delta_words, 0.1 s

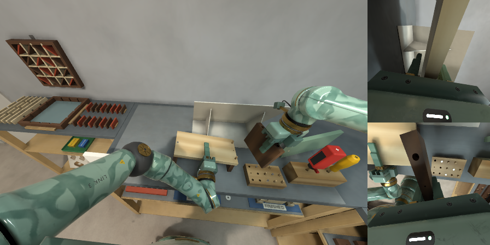R 298 405 262, -13 99 0, 97 13 20, 18. L 98 517 340, 8 0 100, 16 -99 -1, 36. Base. Head 5 46. Camera 626, 0 72 70, 100 0 0

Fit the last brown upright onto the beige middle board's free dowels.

R left 17 down 21 away 29 tipnear 1 cw 12 tipleft 1 close 18 L right 0 B500500500
